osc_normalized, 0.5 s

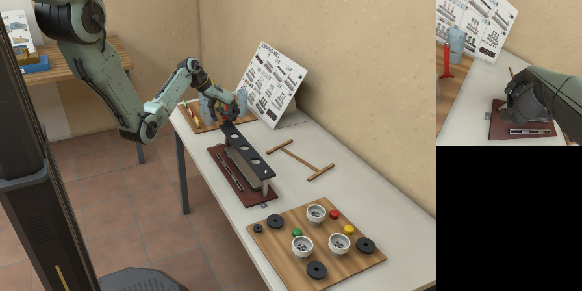R 571 297 138, 0 0 -100, 92 -39 0, 41, tips 20 27 148, 31 86 150, 8 88 150, -14 48 79. Base. Camera 54 -868 898, 32 75 -58, 92 -40 -2

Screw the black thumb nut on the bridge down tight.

[-0.095, -0.251, -0.003, 0.000, -0.002, 0.066, 0.32, 0.000, 0.000, 0.000, 0.000, 0.000, 0.000, 0.000, -0.020, -0.003, 0.000, 0.000, 0.000, 0.000, 0.000, 0.000]
